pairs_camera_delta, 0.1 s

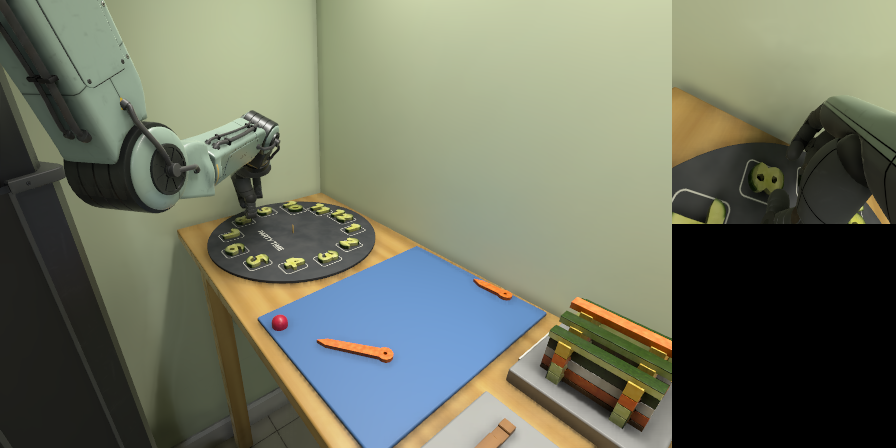R -230 -30 913, -1 89 46, -42 -42 80, 23, tips 22 27 129, 22 86 131, 8 53 87, -13 48 77. Base. Camera 1270, 0 -90 -44

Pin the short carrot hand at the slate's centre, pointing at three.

position x=+30 y=-5 z=-22 rotation rx=-0.7 ry=+7.8 rz=+5.3 grip=-1 thumb thumb_x=+0 thumb_y=+0 thumb_z=+0 index index_x=+0 index_y=+1 index_z=+0 middle middle_x=+0 middle_y=+0 middle_z=+2 ring ring_x=+0 ring_y=+0 ring_z=+2 | base forward=+0 left=+0 turn_left=+0.0
